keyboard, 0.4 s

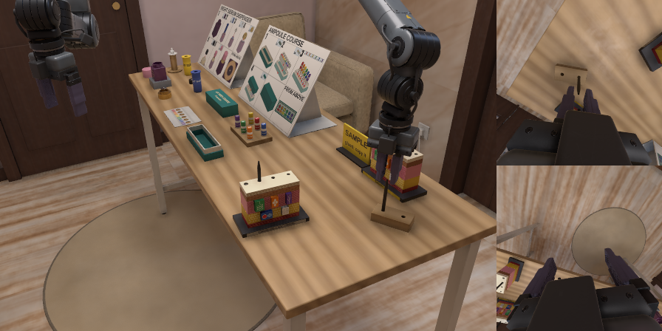R -438 372 923, 0 100 0, -85 0 53, 94. L 290 538 832, 0 100 0, -83 0 56, 21. Base. Camera 1481, -2 51 86, 100 5 0

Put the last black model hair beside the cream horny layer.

L> f37
